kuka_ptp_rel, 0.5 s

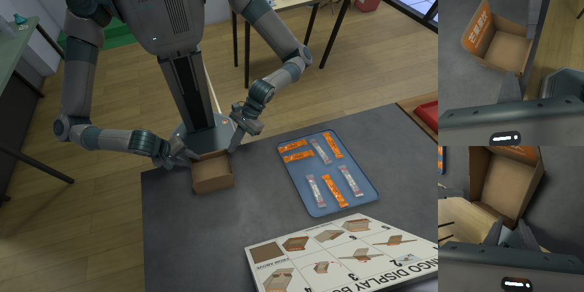R joints 45 32 -60 106 -108 82 47, 517 -59 47, -9 42 -90, 21 -88 -43, 40. L joints 28 40 -43 120 -123 73 -11, 527 110 70, 24 -53 -82, -91 -42 1, 0. Torso joints 755. Base. Camera 929 30 763, -53 4 -85, 25 96 -11

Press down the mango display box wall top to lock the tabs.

R: PTP_REL {A1 0.04, A2 -0.15, A3 -0.01, A4 0.09, A5 -0.10, A6 0.02, A7 0.25}
R: GRIP(37.4)
L: PTP_REL {A1 -0.91, A2 -3.13, A3 -1.63, A4 -1.80, A5 -4.35, A6 -0.63, A7 1.71}
